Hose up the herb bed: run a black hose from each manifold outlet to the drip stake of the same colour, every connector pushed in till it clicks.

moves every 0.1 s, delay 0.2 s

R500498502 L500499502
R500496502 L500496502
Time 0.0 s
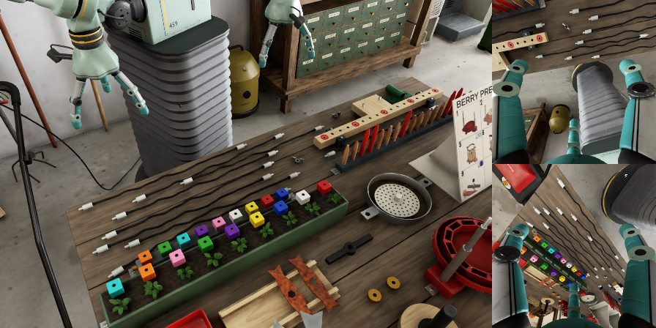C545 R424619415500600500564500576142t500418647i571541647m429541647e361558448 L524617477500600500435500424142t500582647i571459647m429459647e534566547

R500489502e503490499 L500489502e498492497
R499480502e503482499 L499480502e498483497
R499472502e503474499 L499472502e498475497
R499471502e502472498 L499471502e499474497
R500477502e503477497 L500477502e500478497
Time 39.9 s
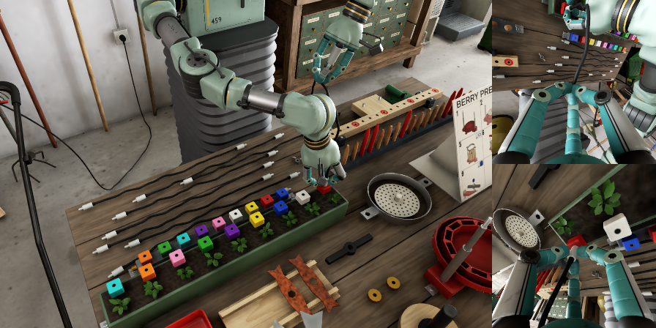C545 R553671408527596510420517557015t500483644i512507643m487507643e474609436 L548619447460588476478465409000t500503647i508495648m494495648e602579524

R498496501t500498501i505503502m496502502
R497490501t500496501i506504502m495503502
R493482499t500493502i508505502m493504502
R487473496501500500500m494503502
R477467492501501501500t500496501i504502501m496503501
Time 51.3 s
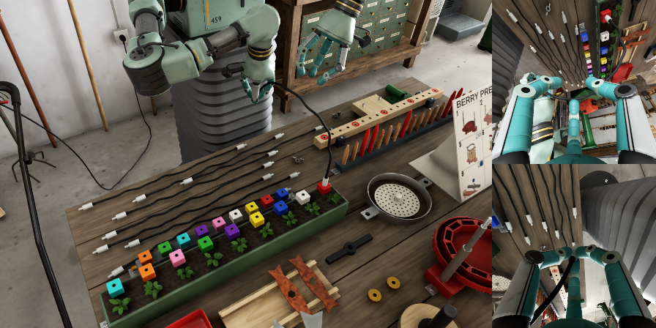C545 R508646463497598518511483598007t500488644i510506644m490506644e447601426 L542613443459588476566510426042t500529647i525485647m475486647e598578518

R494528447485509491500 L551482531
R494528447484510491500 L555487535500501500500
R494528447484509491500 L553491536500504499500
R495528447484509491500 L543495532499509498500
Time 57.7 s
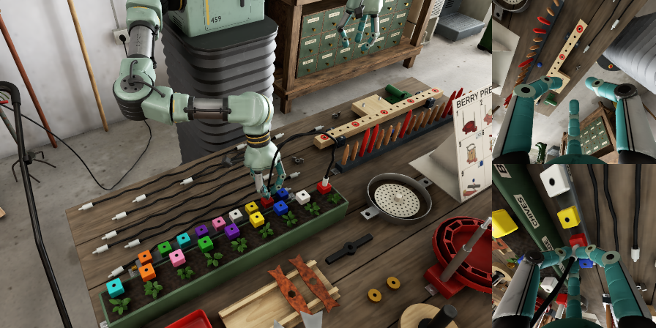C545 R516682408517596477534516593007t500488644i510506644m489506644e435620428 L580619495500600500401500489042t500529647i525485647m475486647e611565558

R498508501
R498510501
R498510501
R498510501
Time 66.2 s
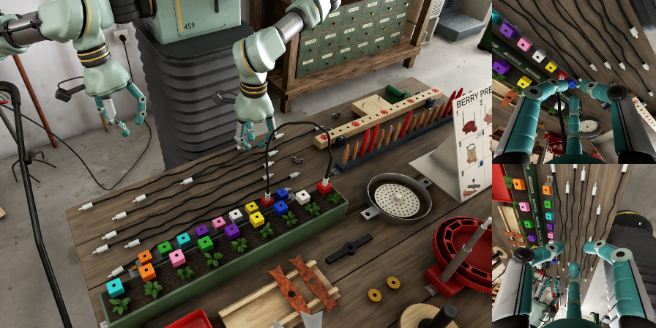C545 R428627406520597487490515598036t500473646i522513646m478513646e349588429 L500650418500600500473500596022t500519647i516490647m484490647e538578475

B500477501
hold
hold
hold
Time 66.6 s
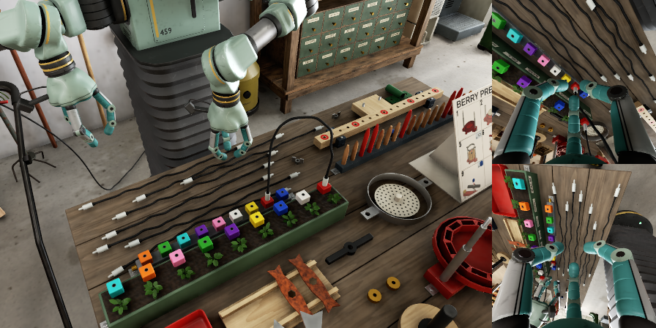C545 R417627399520597487490515598036t500473646i522513646m478513646e341588422 L489650412501600500473500596022t500519647i516490647m484490647e530578470

hold
hold
hold
hold
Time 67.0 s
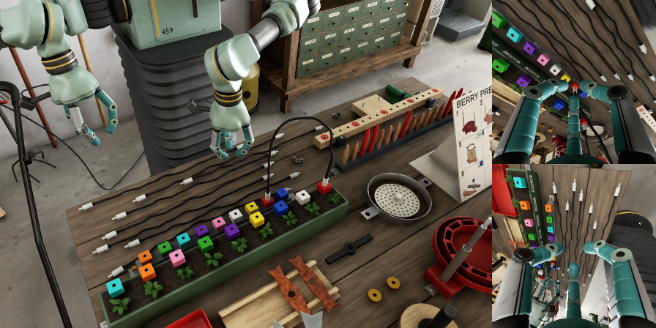C545 R420626400520597487490515598036t500473646i522513646m478513646e341588423 L491650413500600500473500596022t500519647i516490647m484490647e531578470

hold
hold
hold
hold
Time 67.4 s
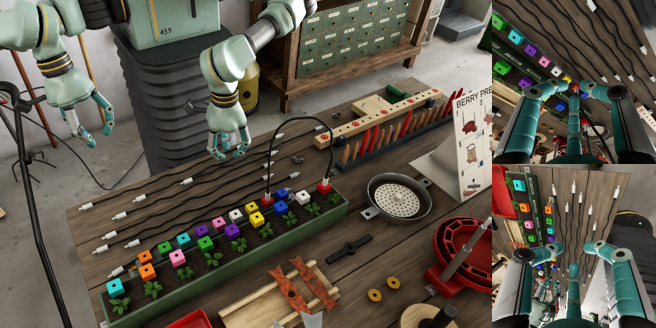C545 R418627400520597487490515598036t500473646i522513646m478513646e341588423 L490650412500600500473500596022t500519647i516490647m484490647e530578470

hold
L500500501
L500506501
L500514501
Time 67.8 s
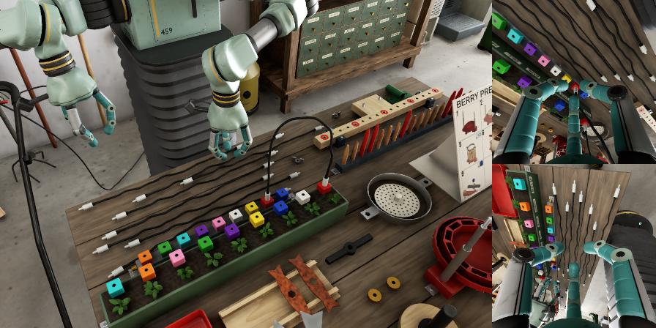C545 R418627400520597487490515598036t500473646i522513646m478513646e341588423 L490650412500600500473500596022t500519647i516490647m484490647e530578470

L500528501
L499540501
L498548500
L498552500500501500500
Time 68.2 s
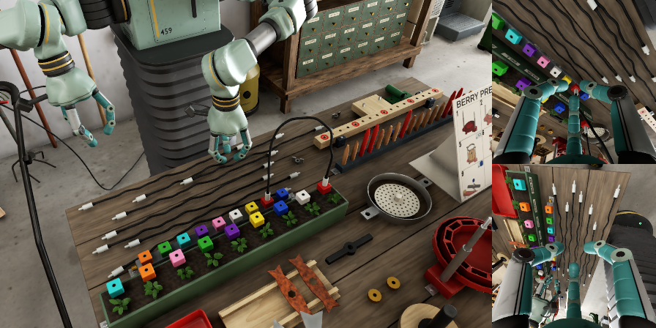C545 R418627400520597487490515598036t500473646i522513646m478513646e341588423 L490655412500600500473500596022t500519647i516490647m484490647e530583469

L497552500
L498551500
L498543500
L499533500
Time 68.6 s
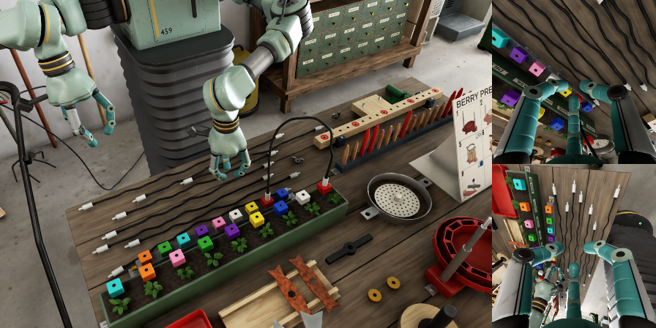C545 R418627400520597487490515598036t500473646i522513646m478513646e341588423 L489672411500600500474500597022t500519647i516490647m484490647e528594467

L499520501
hold
L500502502
hold
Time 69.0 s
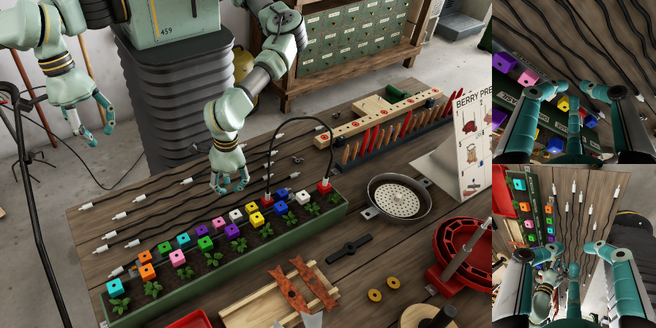C545 R418627400520597487490515598036t500473646i522513646m478513646e341588423 L489682411500600500474500597022t500519647i516490647m484490647e526600467

hold
hold
hold
L501499501
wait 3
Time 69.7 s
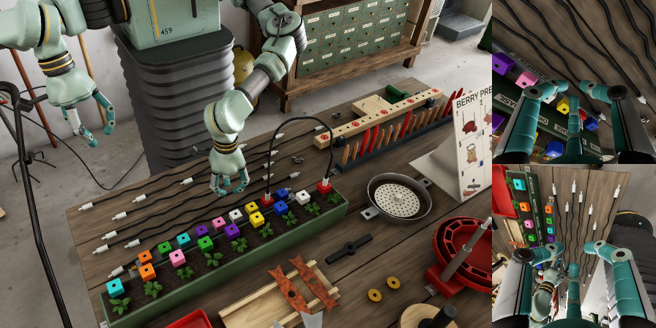C545 R418627400520597487490515598036t500473646i522513646m478513646e341588423 L489683411500600500474500597022t500519647i516490647m484490647e526600467

R501498502500498500500 L497503500
R501498502500495501500 L493509497500501500500
R501498501500491501500 L487518494500502500500
R500499501500488501500 L483525491
R500499501500486501500 L484526492499502500500
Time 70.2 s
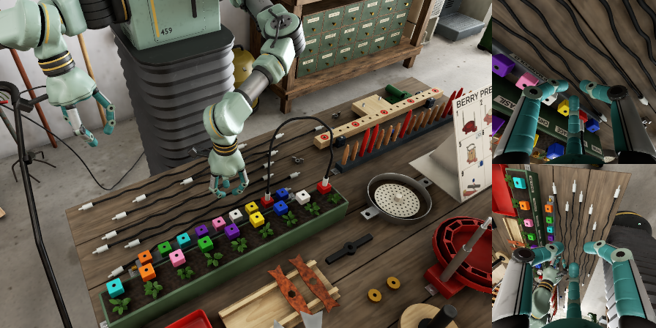C545 R418627400520597488486515598036t500473646i522513646m478513646e341588423 L487685410500600500475500597022t500519647i516490647m484490647e523602466

R500499501500485502500 L488525495
R500498502500486502500 L494522498499501500500
R501498502500488502500 L498519500
L500515501
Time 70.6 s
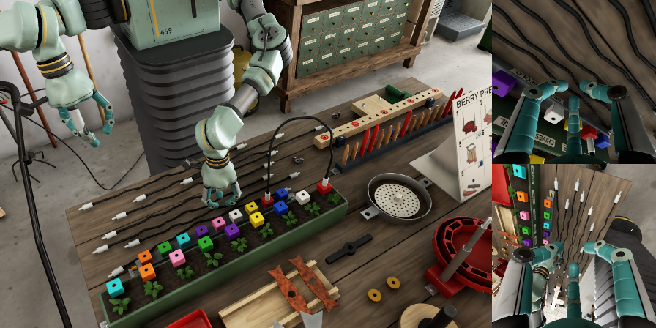C545 R418627400520598491471514595036t500473646i522513646m478513646e341588423 L483694407500600500476500597022t500519647i516490647m484490647e517609464

L500511501
L500506502
L499504502
hold
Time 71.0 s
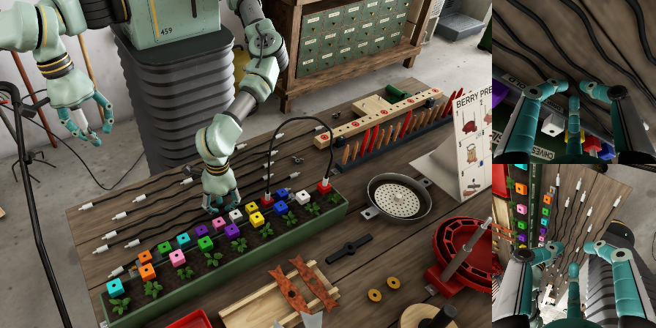C545 R418627400519598493465514593036t500473646i522513646m478513646e342588422 L483698407500600500476501597021t500519647i516490647m484491646e515611464

Lt500495500i496503500m503501501
hold
L499503503t500495500i495503500m498498501
Lt500495500i495503500
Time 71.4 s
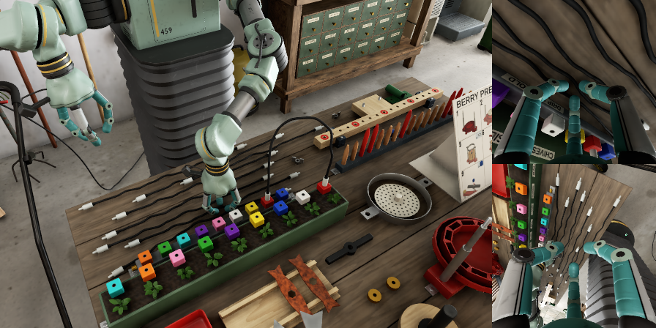C545 R418627400519598493465514593036t500473646i522513646m478513646e342588422 L483698407501600499476501597016t500515647i514492647m485492646e515611464

Lt500495500i495503500
Lt500495500i495503500
Lt500495500i495503500
Lt500494499i494503499
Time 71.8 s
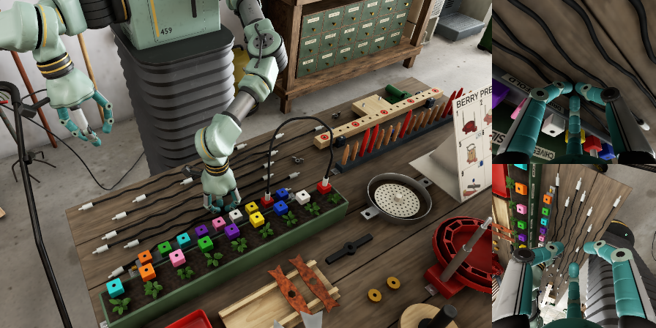C545 R418627400519598493465514593036t500473646i522513646m478513646e342588422 L483698407501600499476501597011t500511647i510494647m483492645e514612464

Lt500494499i494504499
Lt500493499i498502499
Lt500493497i492506495m506501498
Lt500483490i479514485m519509491
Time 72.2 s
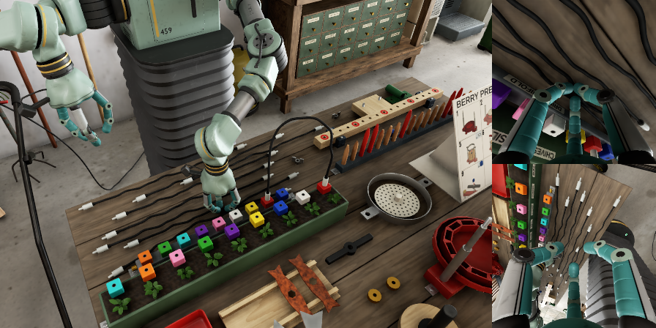C545 R418627400519598493465514593036t500473646i522513646m478513646e342588422 L482697407500600499476501597008t500507648i507494648m482491646e515611464

Lt500475483i468520473m530516481
Lt500473481i466522469m530517478
hold
hold
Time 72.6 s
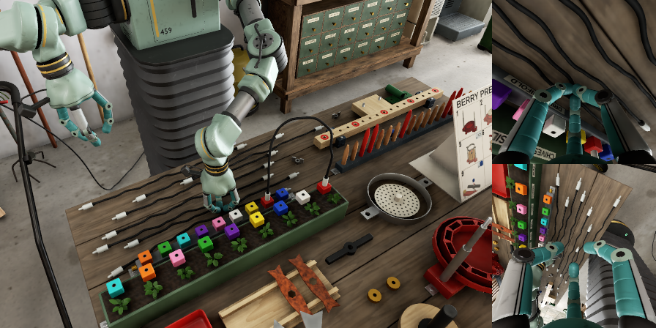C545 R418627400519598493465514593036t500473646i522513646m478513646e342588422 L482698407500600499477501597001t500504646i506495648m487496644e515612464

hold
Lm527511480
hold
hold
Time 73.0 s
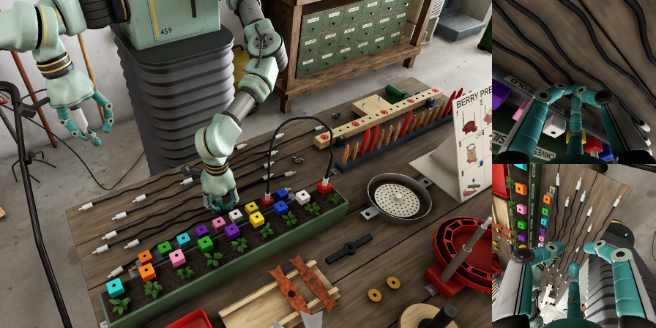C545 R418627400519598493465514593036t500473646i522513646m478513646e342588422 L482698407500600499477501597001t500504646i506494648m487497644e515612464

R501499501500497500500 L502500504
R501499501500495500500 L502496504
R501498501501491501500 L502489504
R500498501501488501500 L502479504
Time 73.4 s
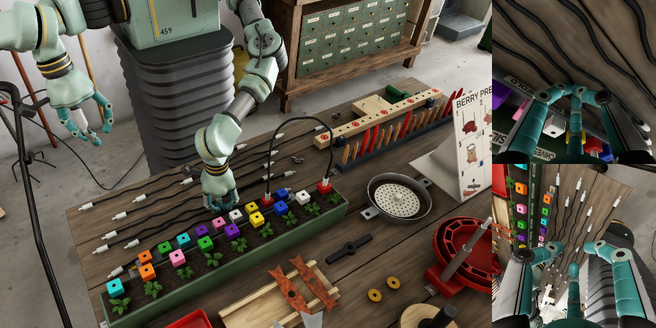C545 R418627400520598493464514592036t500473646i522513646m478513646e342588422 L482698407500600499477501597001t500503646i506494648m487497644e515612464

R500498502500485502500 L502465507
R500498502500484502500 L504454510
R500498502500484502500 L505445513e522465503
R501498501500484502500 L506441514i467522469
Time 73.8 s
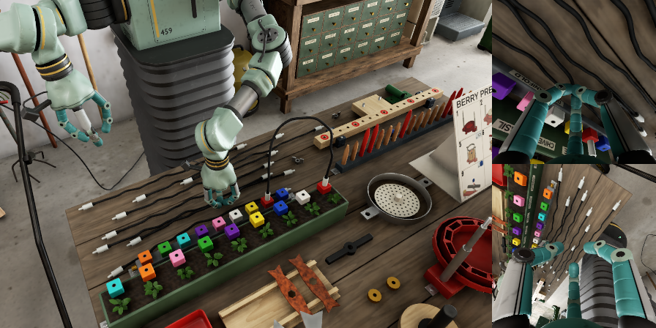C545 R418627400519598496452513587036t500473646i522513646m478513646e342588422 L483692408500600500476500597000t500503646i506494648m488497644e517608464

R501499501500485502500 L507439515
R501499501500486501500 L507438515
R500499501501489501500 L507438516
R500498502 L506438516
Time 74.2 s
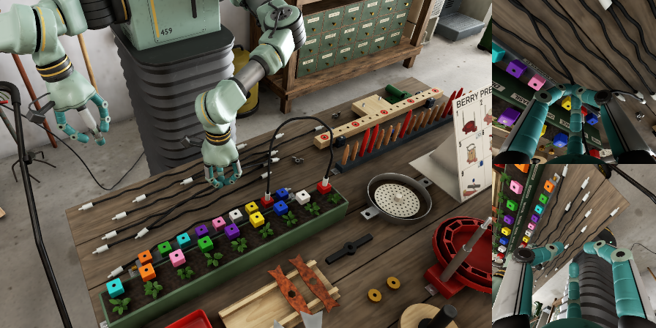C545 R418627400517599499438511577036t500473646i522513646m478513646e343587421 L485674412500600499476501597000t500503646i506494648m488497644e525596466

L506439516
R500498502500498500500 L507439516500499501500
R501499501499495501500 L509441520500497502500
R501499501500491501500 L511443524499493504500
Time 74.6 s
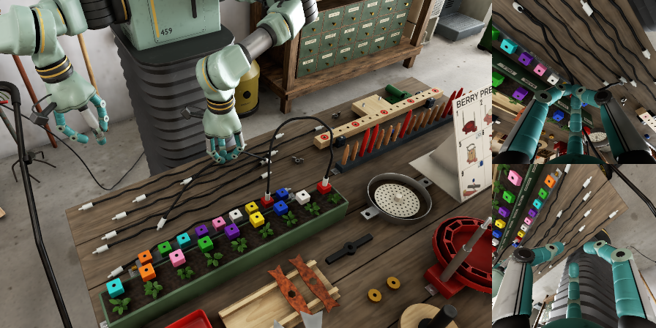C545 R418627400517599502432510572036t500473646i522513646m478513646e344587421 L487653417500600499476501597000t500503646i505493648m488497644e531579470

R501499501500486502500 L513446529499489505500
R503498503500483502500 L515447532498487507500
R512499508500483502500 L516448535498485508500e536482532
R524500515500484502500 L516449536497485508500e536483535
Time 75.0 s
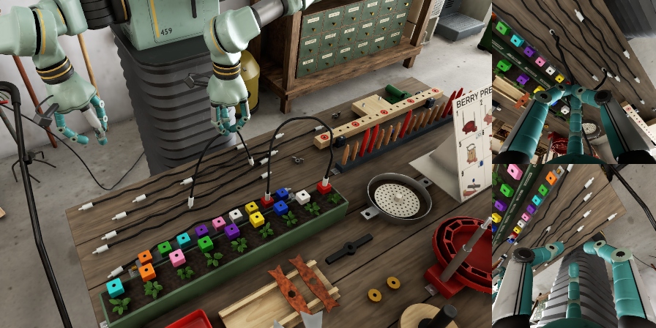C545 R418627400515599503425509565036t500473646i522513646m478513646e345586420 L490638423497600498469501595000t500502646i505493648m488497644e537570476

R539502524500487502500 L516449536497484508500
R551503531500488501500 L516450535497484508500
R557503535500490501500 L515453533498485508500
R558503536500491501500 L514459529498487507500
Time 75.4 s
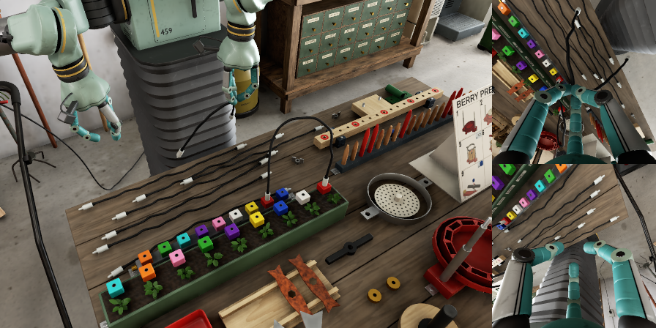C545 R428627405512599506414507551036t500473646i522513646m478513646e354585415 L495620434488599493452501588000t500502646i505493648m488497644e551562490

R551503532501492501500 L509471521499491505500
R540502526501494500500 L505483513
R525501516
R512500509 L500496503
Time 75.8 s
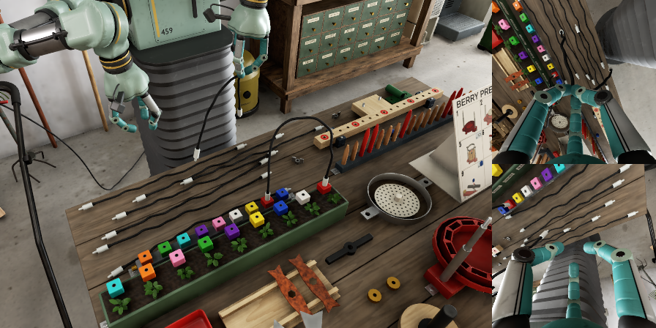C545 R444629415510599507410506542036t500473646i522513646m478513646e370585408 L498610442483598489442499581000t500502646i505492648m488497644e557559498

hold
hold
hold
hold
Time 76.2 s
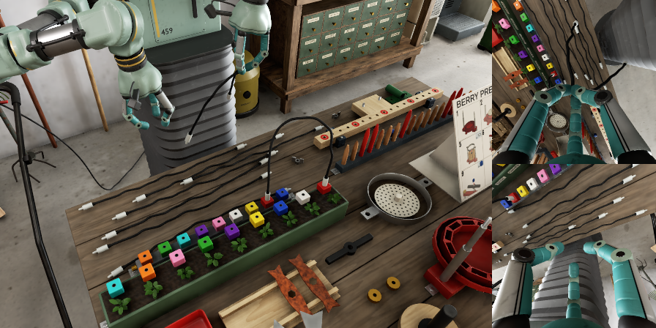C545 R447629417511599508409506541036t500473646i522513646m478513646e373585407 L498609442483598489442498581000t500502645i505492648m488497643e557559499

hold
hold
hold
hold
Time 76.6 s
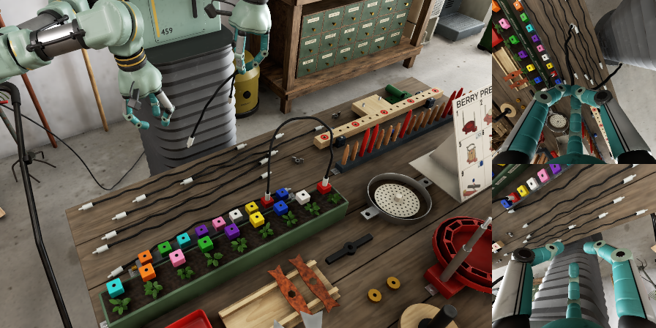C545 R448629417511599508409506541036t500473646i522513646m478513646e373585407 L498609442483598489442498581000t500502645i504492648m489498643e557559499

hold
hold
hold
hold
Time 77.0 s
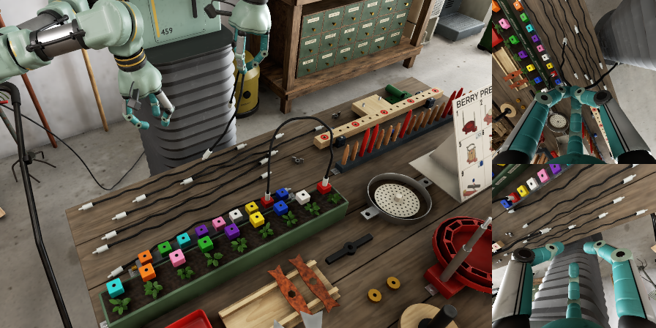C545 R447629417511599508409506541036t500473646i522513646m478513646e373586407 L498609442483598489442498581000t500500644i502491647m488498643e557559499

hold
hold
hold
hold
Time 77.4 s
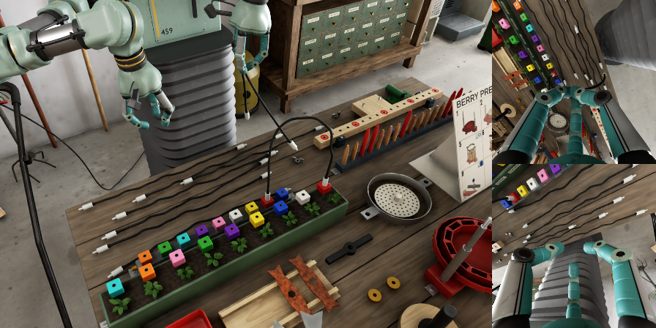C545 R447629417511599508409506541036t500473646i522513646m478513646e373586407 L498609442482598489442498581000t500500644i502491647m488498643e557559499

hold
hold
hold
hold
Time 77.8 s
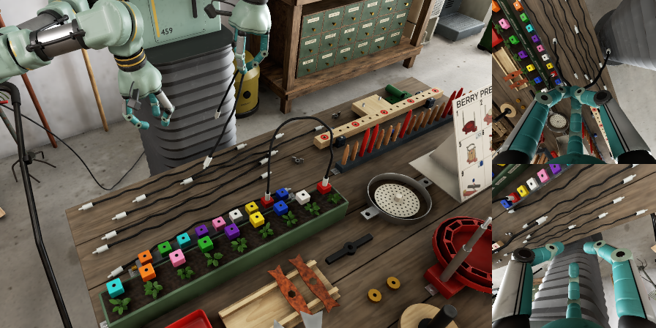C545 R447629417511599508409506541036t500473646i522513646m478513646e373585407 L498609442482598489442498581000t500500644i502491647m488498643e557559499

hold
hold
hold
hold
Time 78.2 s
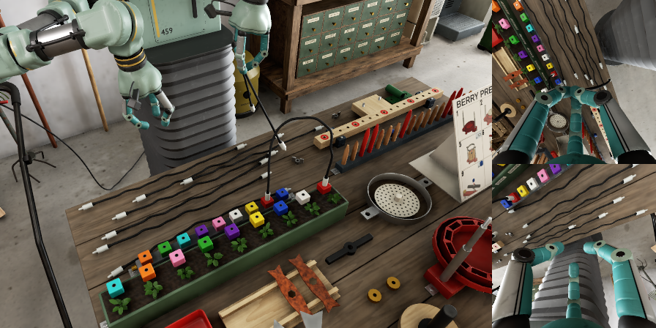C545 R447629417511599508409506541036t500473646i522513646m478513646e373585407 L498609442482598489442498581000t500500644i502491647m488498643e557559499

hold
hold
hold
hold
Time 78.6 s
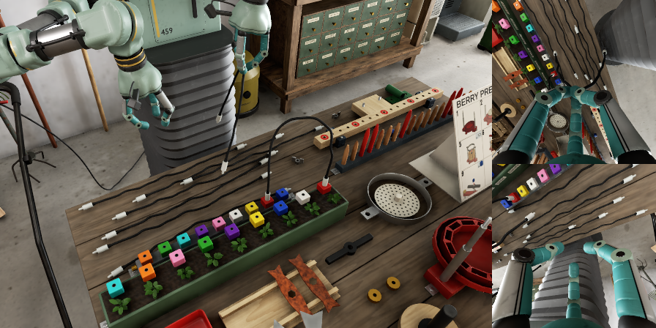C545 R447629417511599508409506541036t500473646i522513646m478513646e373585407 L498609442482598489442498581000t500500644i502491647m488498643e557559499

hold
hold
hold
hold
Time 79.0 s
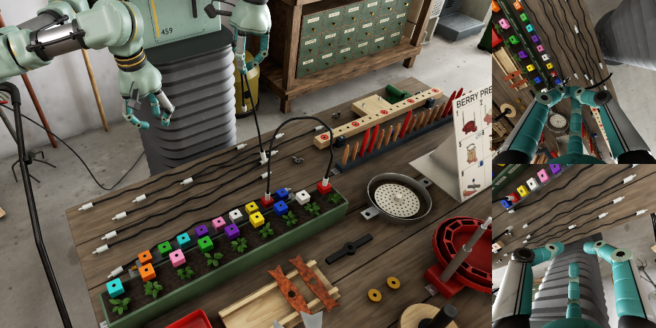C545 R447629417511599508409506541036t500473646i522513646m478513646e373585407 L498609442482598489442498581000t500500644i502491647m488498643e557559499

hold
hold
hold
hold
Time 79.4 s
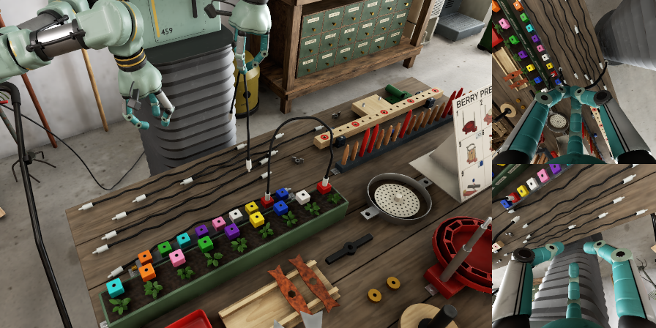C545 R447629417511599508409506541036t500473646i522513646m478513646e373585407 L498609442482598489442498581000t500500644i502491647m488498643e557559499

hold
hold
hold
hold
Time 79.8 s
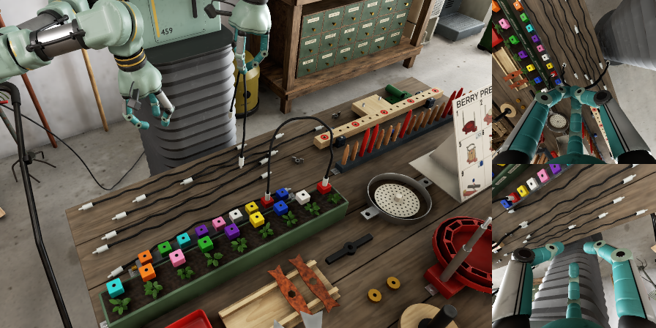C545 R447629417511599508409506541036t500473646i522513646m478513646e373585407 L498609442482598489442498581000t500500644i502491647m488498643e557559499

hold
hold
hold
hold
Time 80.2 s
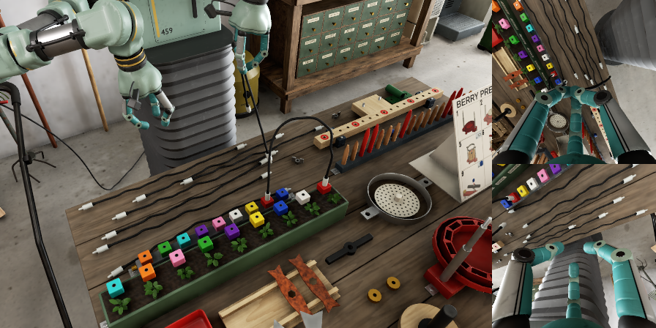C545 R447629417511599508409506541036t500473646i522513646m478513646e373585407 L498609442482598489442498581000t500500644i502491647m488498643e557559499

hold
hold
hold
hold
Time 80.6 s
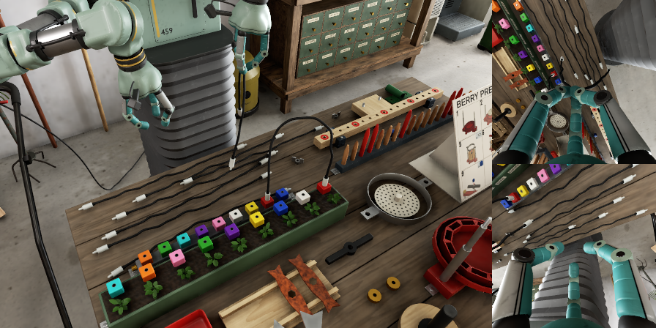C545 R447629417511599508409506541036t500473646i522513646m478513646e373585407 L498609442482598489442498581000t500500644i502491647m488498643e557559499

hold
hold
hold
hold
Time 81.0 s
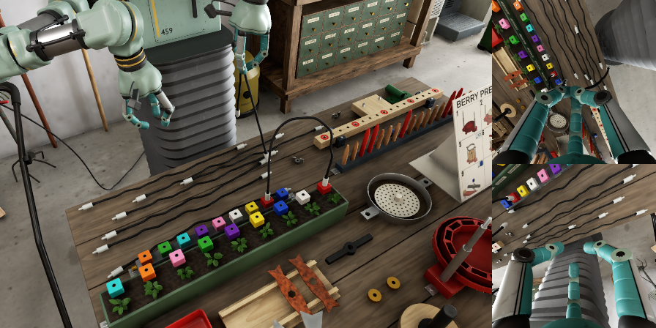C545 R447629417511599508409506541036t500473646i522513646m478513646e373585407 L498609442482598489442498581000t500500644i502491647m488498643e557559499

hold
hold
hold
hold
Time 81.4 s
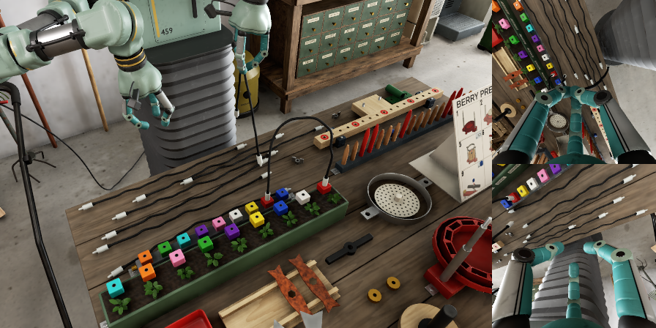C545 R447629417511599508409506541036t500473646i522513646m478513646e373585407 L498609442482598489442498581000t500500644i502491647m488498643e557559499

hold
hold
hold
hold
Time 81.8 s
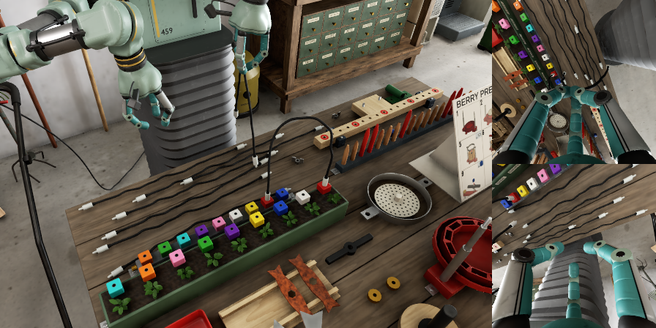C545 R447629417511599508409506541036t500473646i522513646m478513646e373585407 L498609442482598489442498581000t500500644i502491647m488498643e557559499

hold
hold
hold
hold
